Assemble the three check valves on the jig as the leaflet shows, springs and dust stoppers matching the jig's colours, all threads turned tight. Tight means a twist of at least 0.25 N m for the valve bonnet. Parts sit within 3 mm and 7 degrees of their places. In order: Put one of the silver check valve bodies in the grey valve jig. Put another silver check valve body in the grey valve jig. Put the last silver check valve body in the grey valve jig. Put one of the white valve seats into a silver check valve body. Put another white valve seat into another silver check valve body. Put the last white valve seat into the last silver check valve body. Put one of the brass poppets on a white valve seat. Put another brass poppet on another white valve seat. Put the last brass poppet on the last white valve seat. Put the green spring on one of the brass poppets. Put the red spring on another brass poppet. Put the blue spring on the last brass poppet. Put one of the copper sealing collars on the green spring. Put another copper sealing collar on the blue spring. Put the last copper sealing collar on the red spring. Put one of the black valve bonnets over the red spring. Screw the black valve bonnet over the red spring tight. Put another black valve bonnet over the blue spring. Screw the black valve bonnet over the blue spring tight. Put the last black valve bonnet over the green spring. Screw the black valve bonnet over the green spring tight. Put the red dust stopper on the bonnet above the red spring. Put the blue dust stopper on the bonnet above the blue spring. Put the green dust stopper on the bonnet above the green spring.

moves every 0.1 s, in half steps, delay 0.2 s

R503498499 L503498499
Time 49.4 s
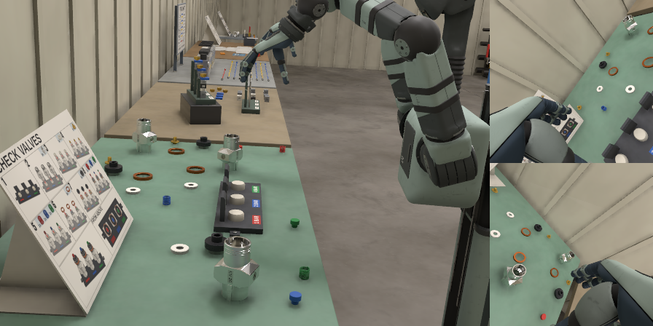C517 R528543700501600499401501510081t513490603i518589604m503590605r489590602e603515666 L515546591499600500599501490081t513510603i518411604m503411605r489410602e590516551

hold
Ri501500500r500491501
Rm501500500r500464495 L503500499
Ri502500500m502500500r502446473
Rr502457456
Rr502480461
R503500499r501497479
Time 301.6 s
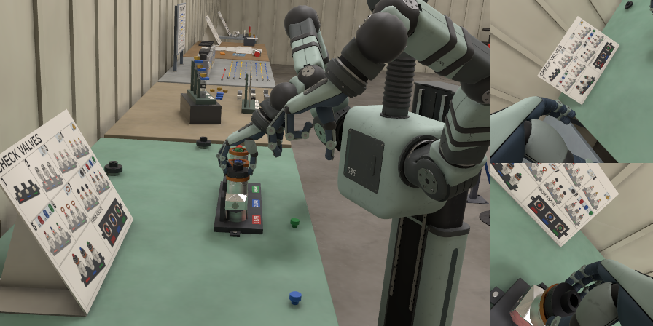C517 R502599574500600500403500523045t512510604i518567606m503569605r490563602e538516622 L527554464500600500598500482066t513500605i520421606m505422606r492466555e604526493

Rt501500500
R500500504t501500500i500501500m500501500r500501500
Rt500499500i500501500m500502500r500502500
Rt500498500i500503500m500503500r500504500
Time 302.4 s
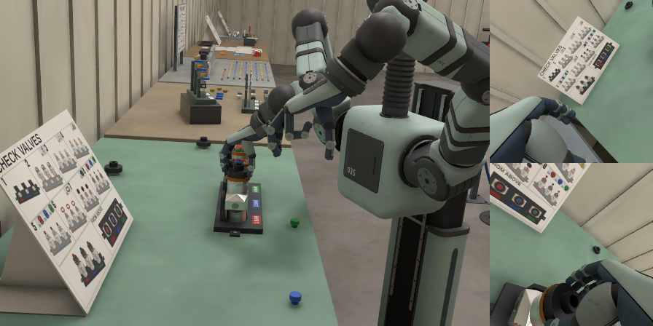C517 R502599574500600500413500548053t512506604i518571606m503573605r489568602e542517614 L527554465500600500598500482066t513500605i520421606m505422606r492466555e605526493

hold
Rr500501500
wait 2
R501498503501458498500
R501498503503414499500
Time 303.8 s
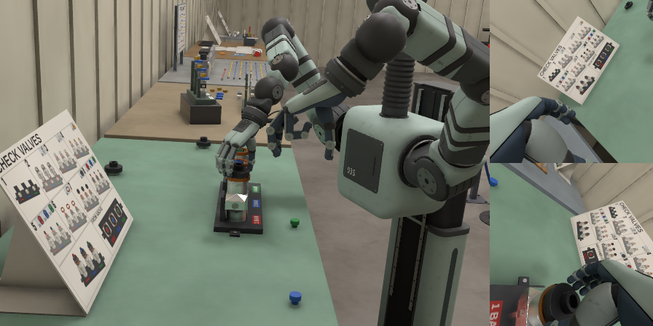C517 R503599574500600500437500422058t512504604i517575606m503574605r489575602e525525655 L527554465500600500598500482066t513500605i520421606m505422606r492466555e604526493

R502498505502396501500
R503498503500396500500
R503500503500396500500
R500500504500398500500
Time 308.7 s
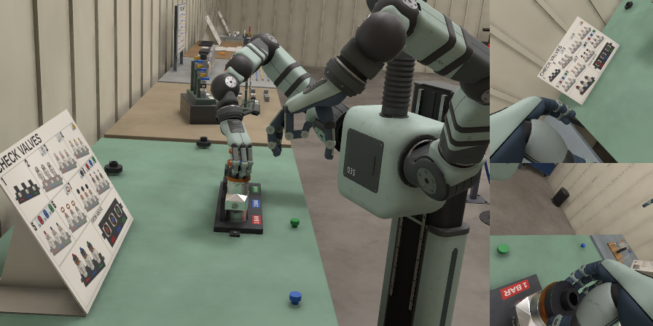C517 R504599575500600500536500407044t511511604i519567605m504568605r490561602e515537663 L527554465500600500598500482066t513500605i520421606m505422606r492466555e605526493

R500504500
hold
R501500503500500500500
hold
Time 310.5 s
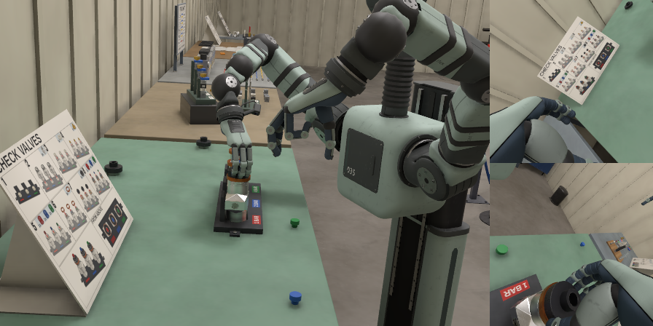C517 R504599575500600500535500406049t511508604i518570605m503570606r489563602e515538663 L527554465500600500598500482066t513500605i520421606m505422606r492466555e605526493

Rt502491500i500509500m500508500r500511500
Rt501494500i500507500m501505500
Rt500498500i500502500
Rt500502500i500498500m500499500
Ri499497500m500498500
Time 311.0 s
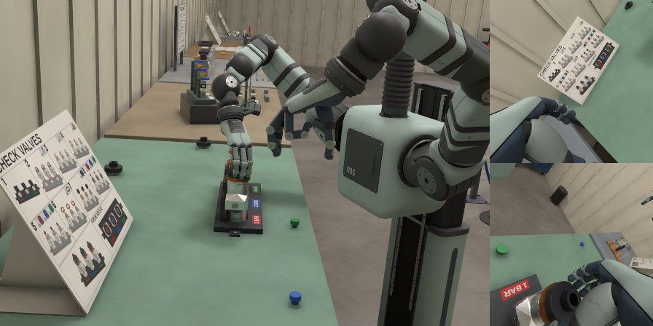C517 R504599575500600500535500406063t513502604i518577605m503577606r489573602e515538663 L527554465500600500598500482066t513500605i520421606m505422606r492466555e605526493

hold
Rt500501500m500498500
Rt500499500i500501500m500500499r501502500
Rm500501500
Rm500501500
R502490501500504500500r500501500
R500476500500506500500
R488456512500512500500
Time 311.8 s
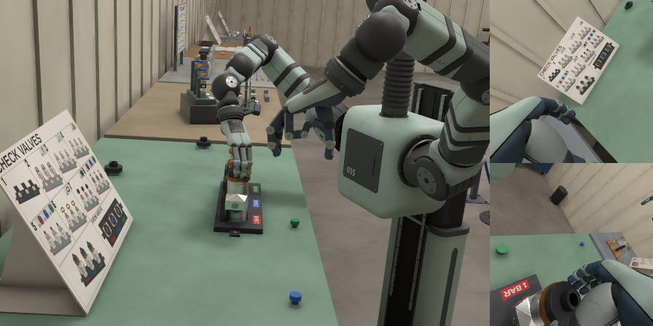C517 R504599575500600500534500406060t513503605i517576605m503576605r490576602e515538663 L527554465500600500598500482066t513500605i520421606m505422606r492466555e605526493

R469440530500522500500m500501500
R447448551500532500500t500499500i500501500r500501500
R426476568500538500500
R413498578499540502500
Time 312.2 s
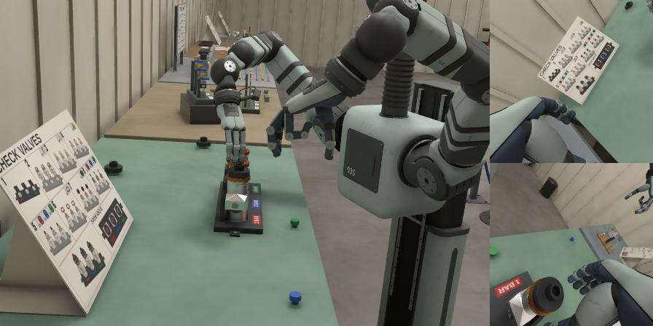C517 R499589579500600500522500402060t513503605i517576605m503576605r490576602e518536666 L527554465500600500598500482066t513500605i520421606m505422606r492466555e605526493

R411510579499542502500
R413516578502542501500
R415520578502540501500e497524523
R416522576500540500500
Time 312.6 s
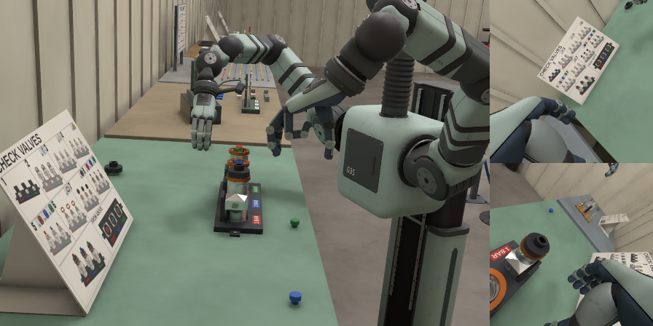C517 R480589595500600500490500400062t513502605i517576605m503576605r490577602e522538675 L527554465500600500598500482066t513500605i520421606m505422606r492466555e605526493

R416524576500542500500
R414524576501542503500
R416524576501542503500
R417526575502542501500
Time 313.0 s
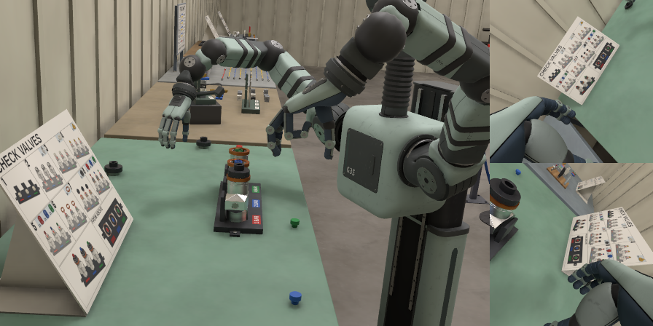C517 R460594612500600500460500408062t513502605i517576605m503576605r490577602e521543680 L527554465500600500598500482066t513500605i520421606m505422606r492466555e605526493

R417526575502540501500
R415528574501540503500
R415528574499542502500
R417530575499542502500
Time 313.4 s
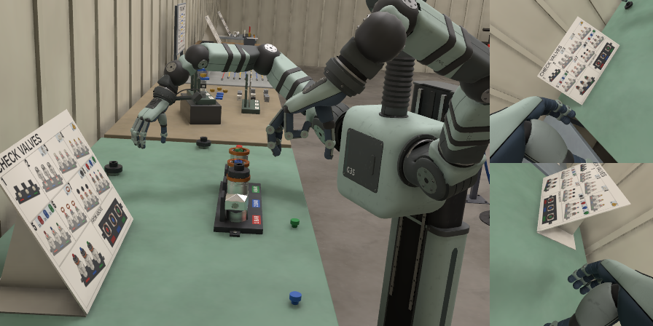C517 R441600629501600501434501425062t513502605i517576605m503576605r490577602e519546679 L527554465500600500598500482066t513500605i520421606m505422606r492466555e605526493

R417532573501540503500
R420534572502540501500
R422538568500540500500
R438538551499534502500
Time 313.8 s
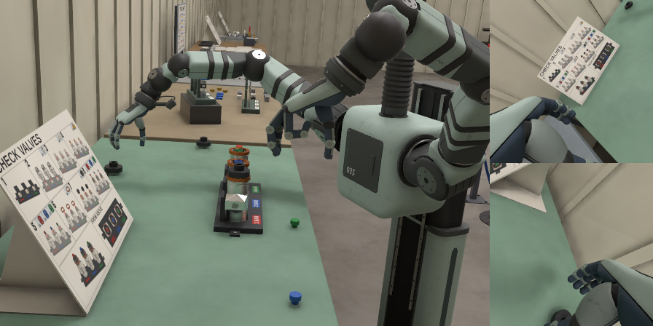C517 R422608646500600500414501450062t513502605i517576605m503576605r490577602e512550674 L527554465500600500598500482066t513500605i520421606m505422606r492466555e605526493

R462532531501522503500
R485520515501512503500
hold
hold
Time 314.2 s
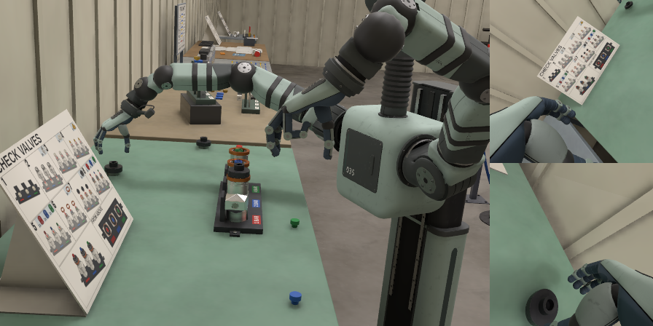C517 R410616656501600501405501470062t513502605i517576605m503576605r490577602e504558665 L527554465500600500598500482066t513500605i520421606m505422606r492466555e605526493

hold
hold
hold
hold
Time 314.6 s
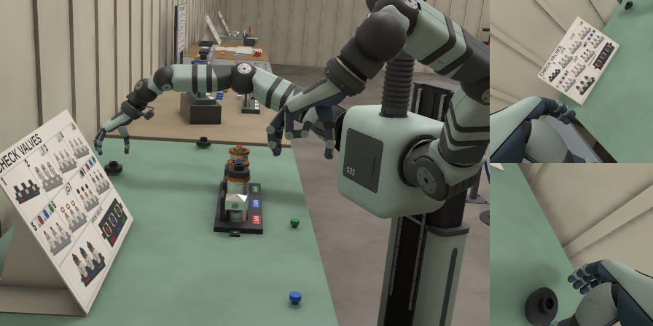C517 R410616656500600501404500471062t513502605i517576605m503576605r490577602e503559665 L527554465500600500598500482066t513500605i520421606m505422606r492466555e605526493

R503498497
hold
R503498497
hold
hold
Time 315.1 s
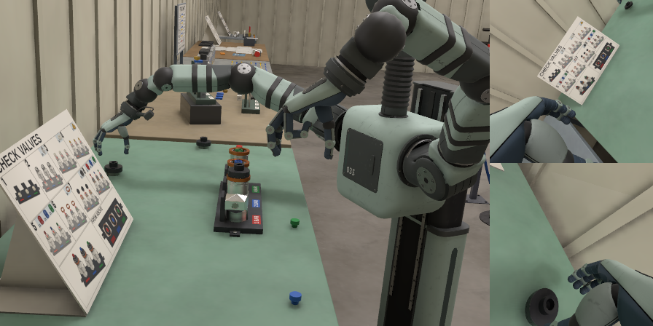C517 R410616656500600501404500470062t513502605i517576605m503576605r490577602e503558665 L527554465500600500598500482066t513500605i520421606m505422606r492466555e605526493

R503508499
R503522497
R504538495498502499500
R504546495
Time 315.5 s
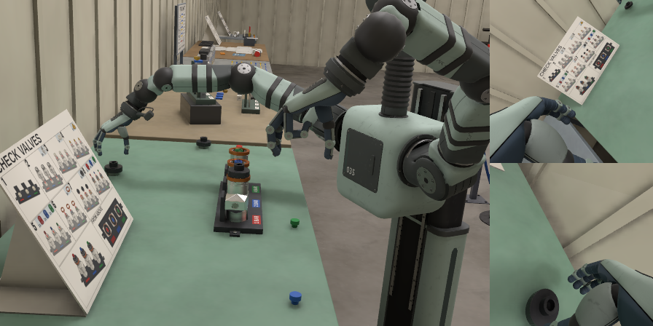C517 R410617656500600501404500471062t513502605i517576605m503576605r490577602e503559665 L527554465500600500598500482066t513500605i520421606m505422606r492466555e605526493

R503540499
R503524499
R503512499
hold
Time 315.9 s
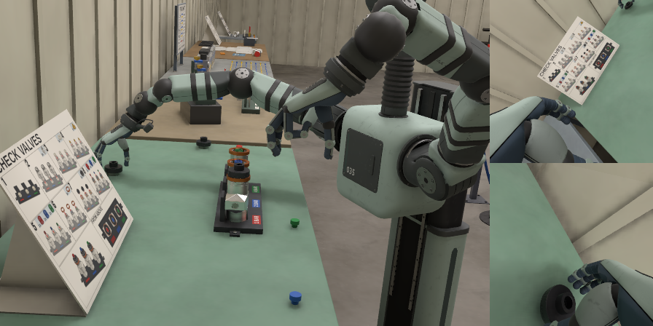C517 R410626655501600500404500471062t513502605i517576605m503576605r490577602e503562667 L527554465500600500598500482066t513500605i520421606m505422606r492466555e605526493

hold
Rt500502500i500499500m500498500r500498500
Rt500505500i500495500m500495500r500495500
Rr500495500
Rt500505500i500495500m500495500r500495500
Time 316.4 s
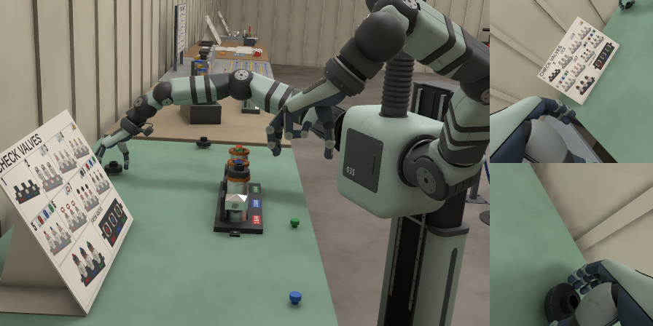C517 R410628655500600500404500471060t513503605i517576605m503575605r490576602e502563667 L527554465500600500598500482066t513500605i520421606m505422606r492466555e605526493

Rt500504500i500495500m500495500r500495500
Rt500504500i500495500m500495500r500495500
Rt500499500i500495500m500495500r500495500
Ri500495500m500500499r500495500
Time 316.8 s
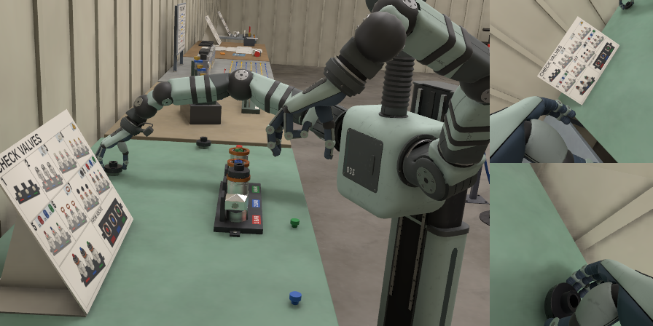C517 R410628655500600500404500471049t513508605i517569605m503569605r490569602e502563667 L527554465500600500598500482066t513500605i520421606m505422606r492466555e605526493

Rt500504500i500499500m500499500r500496500
Rt500511500i500498500
Rt501515499i500497500m500497500
Rt501513499i500495499
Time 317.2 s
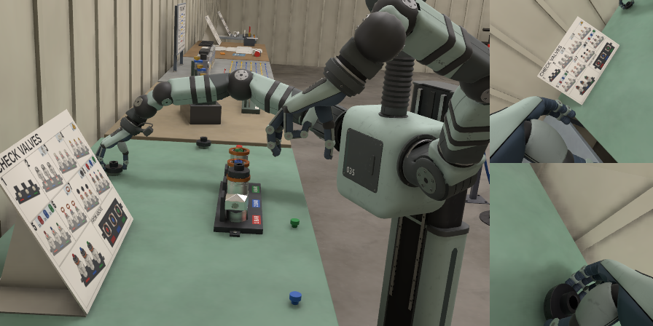C517 R410628655500600500404500471048t513507605i517567605m503568605r490564602e502563667 L527554465500600500598500482066t513500605i520421606m505422606r492466555e605526493

Ri500493499m500494499r500499500
Rr500498500
Rt500512499
R504494500
R504480500499498502500
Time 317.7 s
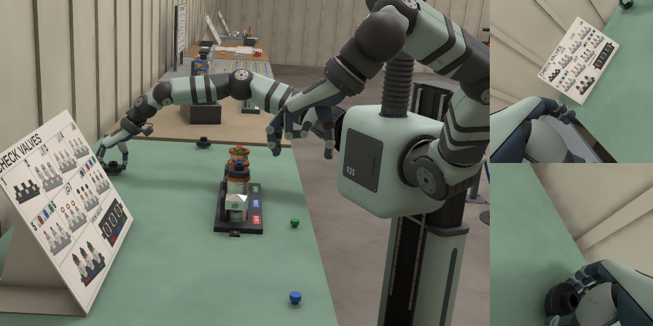C517 R410628655500600500404500471045t513510605i518567605m503568606r490563602e502563667 L527554465500600500598500482066t513500605i520421606m505422606r492466555e605526493

R506460496499492502500
R527440479500470500500
R548428456502448501500e520466515
R568434440500438500500
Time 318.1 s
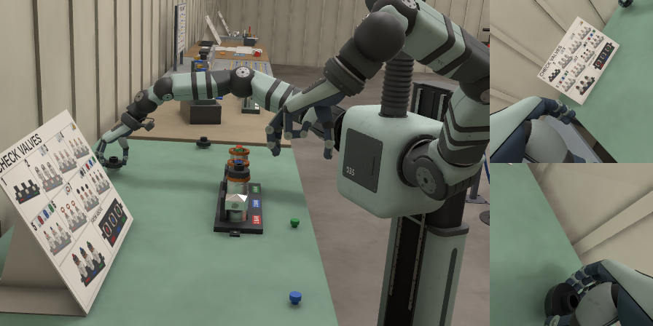C517 R411622654500600500406500466045t513510605i518567605m503568606r490563602e503561667 L527554465500600500598500482066t513500605i520421606m505422606r492466555e605526493

R576444431500434500500
R582454429501434498500
R584460424501434498500
R583464421500434500500t499512499
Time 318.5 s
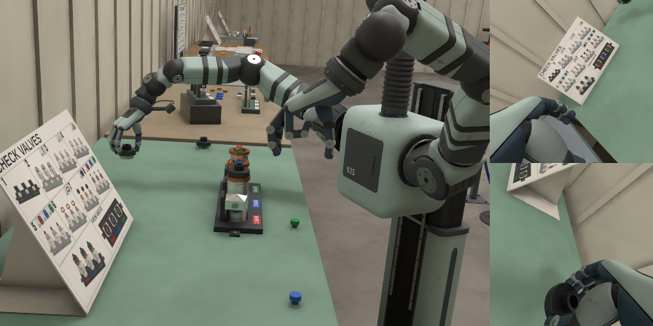C517 R425609641499600500432499427045t513510605i518567605m503568606r490563602e509553672 L527554465500600500598500482066t513500605i520421606m505422606r492466555e605526493

R584466424500434500500
R586466424501434498500
R585466422499434497500
R583468421498432499500
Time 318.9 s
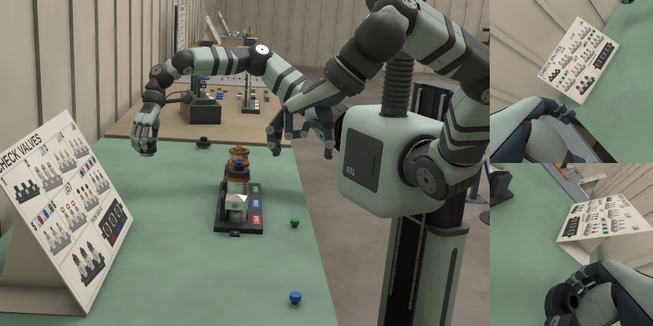C517 R443602624499600500475500403045t513510605i518567605m503568606r490563602e513546672 L527554465500600500598500482066t513500605i520421606m505422606r492466555e605526493

R585470422500432500500
R585470422501434498500
R584470424501436498500
R583470425500436500500
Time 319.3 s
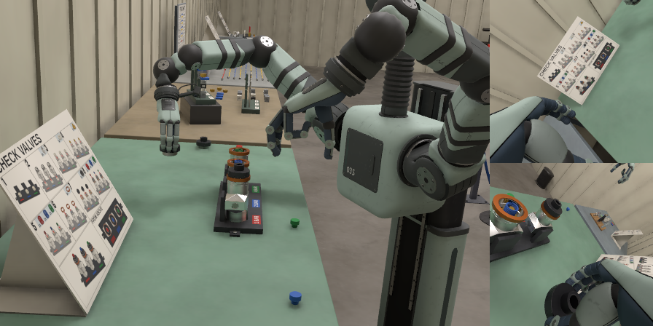C517 R461595607499600500526500403045t513509605i518567605m503568606r490563602e515539666 L527554465500600500598500482066t513500605i520421606m505422606r492466555e605526493

R576472431500440500500
R558478447500454500500
R539486467499472497500
R519492487498486499500
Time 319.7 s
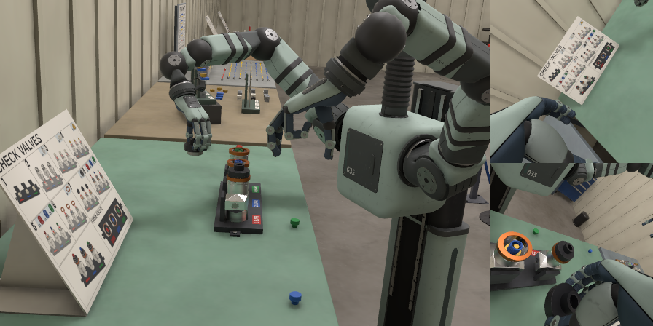C517 R478589591499600500566501425045t513509605i518567605m503568606r490563602e516533654 L527554465500600500598500482066t513500605i520421606m505422606r492466555e605526493

hold
hold
hold
hold
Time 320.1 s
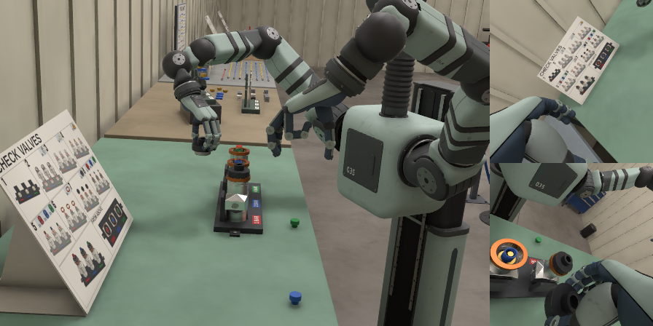C517 R481588588499600500573500432045t513509605i518567605m503568606r490563602e516531651 L527554465500600500598500482066t513500605i520421606m505422606r492466555e605526493

hold
hold
R501500503
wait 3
B500500497
B501502487
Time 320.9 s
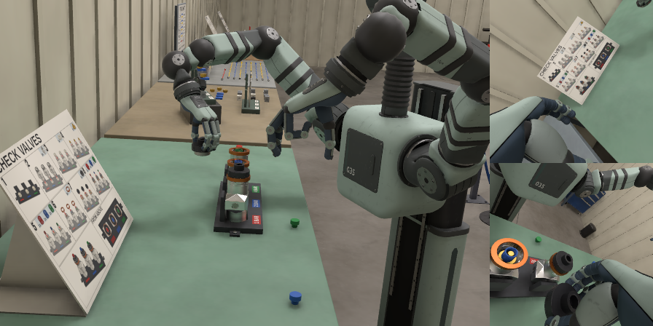C517 R481588588500600500573500432045t513509605i518567605m503568606r490563602e516531651 L527554465500600500598500482066t513500605i520421606m505422606r492466555e605526493

B502503472
R501498503 B503505458
B504506447
B505507438
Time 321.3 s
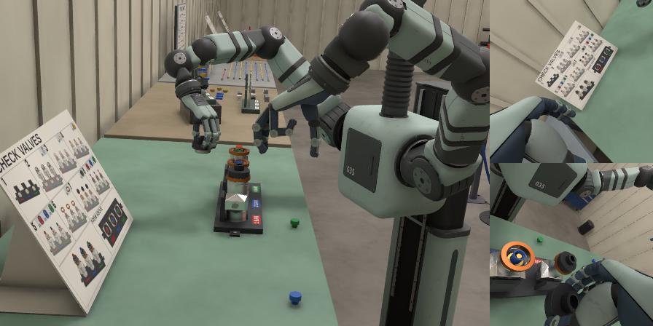C517 R481588594499600500569500427045t513509605i518567605m503568606r490563602e518531654 L520554468500600500597500477066t513500605i520421606m505422606r492466555e600526492

B505507431
B505508428
B505508428
B505507432
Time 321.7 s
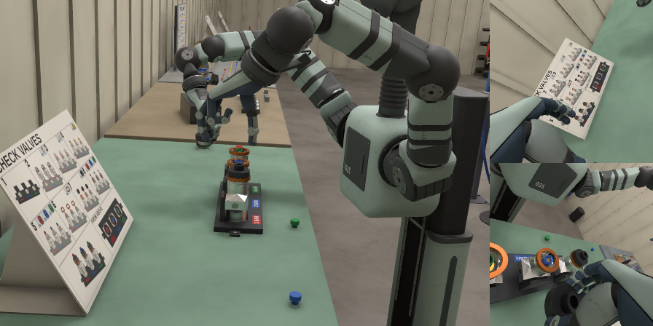C517 R482588615500600500553500415045t513509605i518567605m503568606r490563602e529531665 L495554484500600500591500458066t513500605i520421606m505422606r492466555e581526492

B505506438
B504506447
B503505458
B502503472
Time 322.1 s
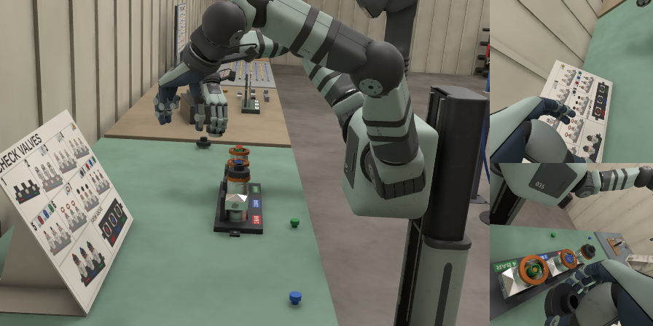C517 R487588636500600500535500406045t513509605i518567605m503568606r490563602e545531676 L474554505500600500580500441066t513500605i520421606m505422606r492466555e559526495

B501501486
hold
hold
hold
